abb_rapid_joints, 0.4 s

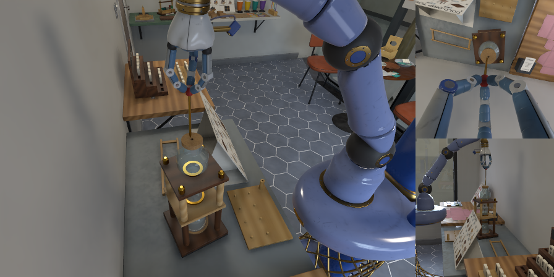R joints -1 27 -22 43 8 107 -87, 540 -89 572, 7 -6 -100, 31 95 -3, 11, tips 0 -15 146, 11 6 146, -11 6 146. Torso joints 585. Base. Camera 602 378 815, -17 -75 -64, -98 21 2
MoveAbsJ [-1.5,27.0,-22.3,42.9,8.5,107.0,-87.4], vmax, fine, tool0;
g_MoveTo 10.8;
Set_thumb [0.0,-14.5,146.3];
Set_index [11.0,6.3,146.0];
Set_middle [-11.3,6.4,145.9];
Set_torso [585.2];
Set_base [0.0,0.0,0.0];

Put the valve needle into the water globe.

MoveAbsJ [-2.5,26.0,-22.2,46.0,8.0,105.4,-86.9], vmax, fine, tool0;
g_MoveTo 0.0;
Set_thumb [0.0,-5.5,142.3];
Set_index [2.9,-1.1,141.0];
Set_middle [-4.3,-0.6,141.9];
Set_base [0.2,0.1,0.0];
